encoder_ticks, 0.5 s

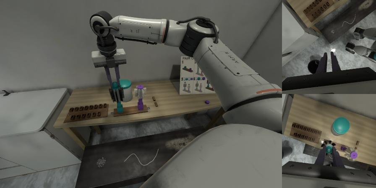R joints 110 30 -98 79 -83 91 64, 569 -186 240, 17 -5 -98, -29 -96 0, 26. L joints 121 57 -101 104 -70 95 -7, 441 268 268, 6 -8 -100, -81 -59 0, 15. Torso joints 266. Base. Head -35 40. Camera 139 -49 524, 62 -44 -64, -58 -81 0
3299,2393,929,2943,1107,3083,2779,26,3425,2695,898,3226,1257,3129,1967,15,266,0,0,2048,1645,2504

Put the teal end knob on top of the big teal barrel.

3294,2396,927,2948,1103,3077,2782,39,3425,2695,898,3225,1257,3129,1967,15,266,0,0,2048,1644,2504
